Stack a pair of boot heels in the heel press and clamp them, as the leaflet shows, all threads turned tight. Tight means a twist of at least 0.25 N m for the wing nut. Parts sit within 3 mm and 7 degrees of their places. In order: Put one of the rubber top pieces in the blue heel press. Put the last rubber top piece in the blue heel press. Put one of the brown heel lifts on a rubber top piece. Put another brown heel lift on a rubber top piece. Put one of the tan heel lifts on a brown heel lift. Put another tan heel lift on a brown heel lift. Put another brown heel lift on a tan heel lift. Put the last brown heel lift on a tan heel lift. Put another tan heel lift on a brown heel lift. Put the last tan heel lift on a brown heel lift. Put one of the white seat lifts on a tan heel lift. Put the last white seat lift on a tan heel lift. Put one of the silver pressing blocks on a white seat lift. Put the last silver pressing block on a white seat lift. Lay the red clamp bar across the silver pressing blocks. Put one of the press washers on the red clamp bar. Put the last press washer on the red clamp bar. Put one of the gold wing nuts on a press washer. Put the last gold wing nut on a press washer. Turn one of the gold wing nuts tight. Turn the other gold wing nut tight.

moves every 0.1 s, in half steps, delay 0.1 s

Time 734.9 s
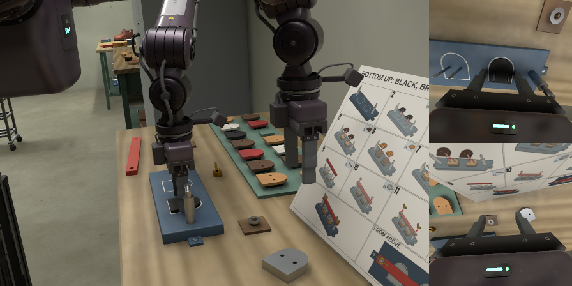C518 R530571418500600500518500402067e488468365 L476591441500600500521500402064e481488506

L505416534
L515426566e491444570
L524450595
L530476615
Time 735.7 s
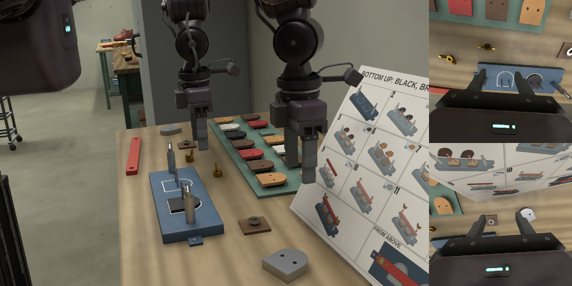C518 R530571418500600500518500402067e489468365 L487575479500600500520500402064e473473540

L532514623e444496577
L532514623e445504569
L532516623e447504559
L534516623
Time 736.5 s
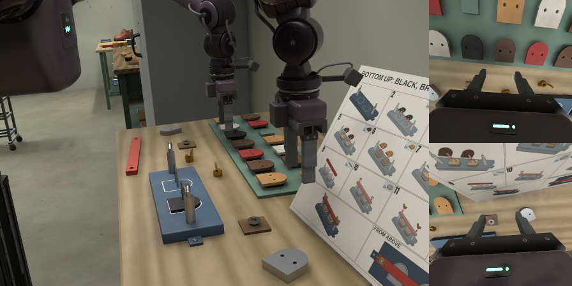C518 R529571418500600500518500402067e488468365 L502582534500600500519500402064e449476570

L522512590
L515508558
L507502526
L500500508
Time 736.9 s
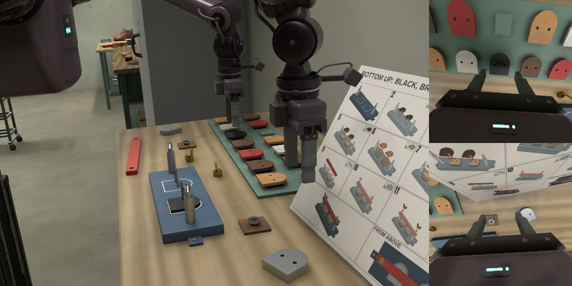C518 R529571418500600500518500402067e488468365 L507585551500600499518499402064e444480573

L498498500
hold
hold
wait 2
L498498496
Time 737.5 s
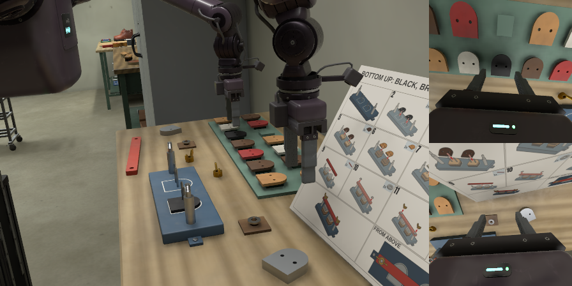C518 R529571418500600500518500402067e488468365 L507585552500600500518500402064e444480573

hold
L498498496
hold
hold
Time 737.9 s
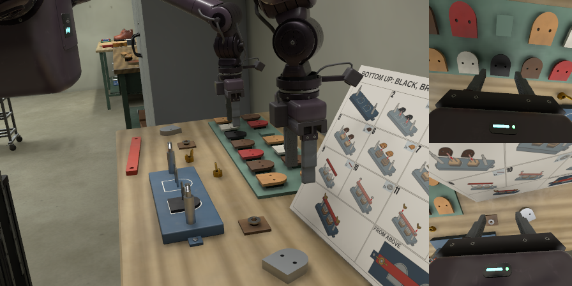C518 R529571418500600500518500402067e488468365 L507585551500600500518500402064e444480573

hold
L498506500
L498518500
L498528500
L500532498
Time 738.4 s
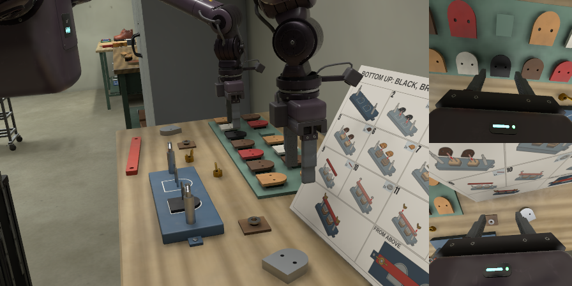C518 R529571418500600500518500402067e488468365 L507587551500600500518500402064e445481573

L498526498
L498520498500500500460
L498512498500500500460
L496506498500500500460
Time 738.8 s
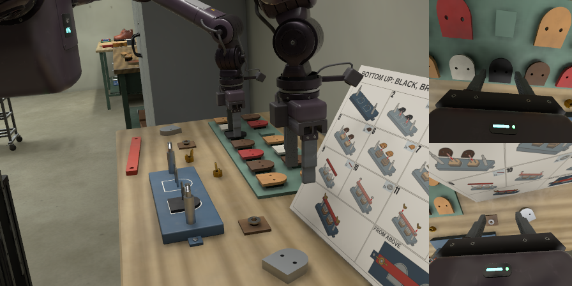C518 R530571418500600500518500402067e488468365 L507593551500600500518500402064e447484572

L498502500
hold
L498498498500500500460
L498498498502500500490
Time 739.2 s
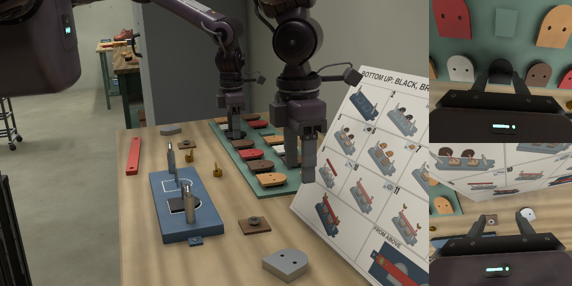C518 R529571418500600500518500402067e488468365 L507595551500600500518500402051e447484571

L498498498502500500490
L498498498500500500490
hold
L498498500
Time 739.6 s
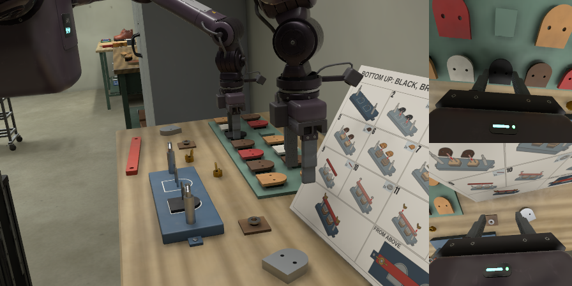C518 R529571418500600500518500402067e488468365 L507595551500600500518500402050e448484571

hold
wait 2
L496482496
L492462486
L483432462
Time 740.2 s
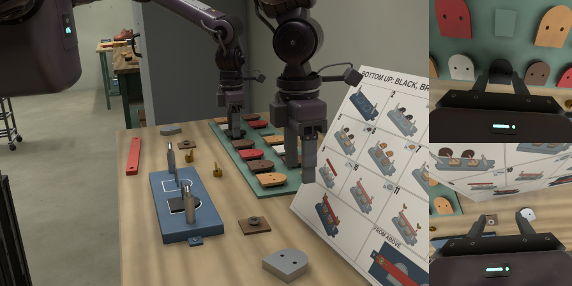C518 R530571418500600500518500402067e488468365 L507592551500600500518500402050e447484571

L469408433e488462504
L456408405500500500500e494458498
L448424387500498500500
L446456379
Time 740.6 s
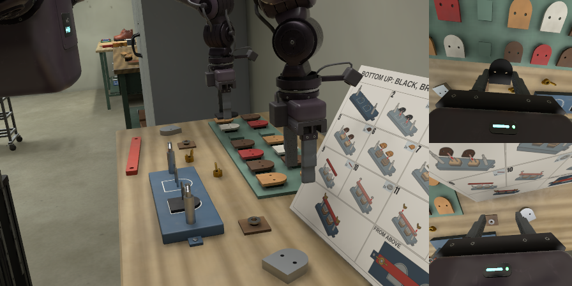C518 R529571418500600500518500402067e488468365 L500574534501600500518500402050e443476573

L448484377
L446498377500498502500
L446500377
L444500377e571496435
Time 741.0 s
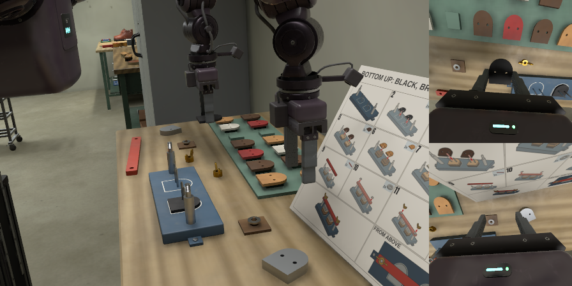C518 R530571418500600500518500402067e488468365 L488570507500600501520501402050e451474567

L444498379498498500500e572480417
L446500379e570480407
L448504385e564498401
L456518403e552516411
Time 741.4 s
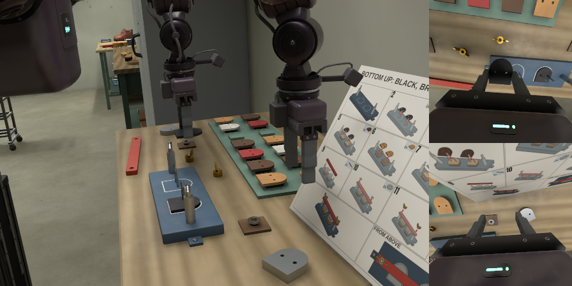C518 R529571418500600500518500402067e489468365 L477571480500600501521501402050e467471549

L465532427
L479534460498498500500
L490526486
L496514498
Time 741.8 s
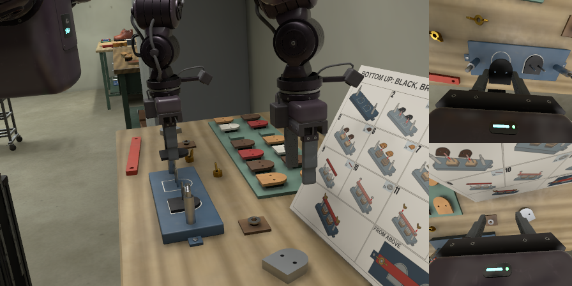C518 R530571417500600500518500402067e488468365 L471577466500600500521500402050e476476533

hold
hold
hold
hold
